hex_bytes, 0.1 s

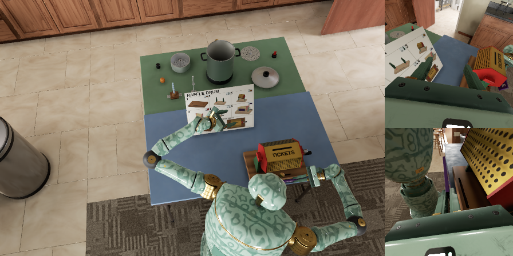R 511 1662 585, -93 36 -6, -14 -21 97, 7. L 146 1432 861, 79 42 44, 47 5 -88, 76. Base. Camera 1758, -3 87 49, 100 4 0

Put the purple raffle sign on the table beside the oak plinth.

7DB82480B8007FB7EBFF57E67F07F481B7FF7E34F9800800800
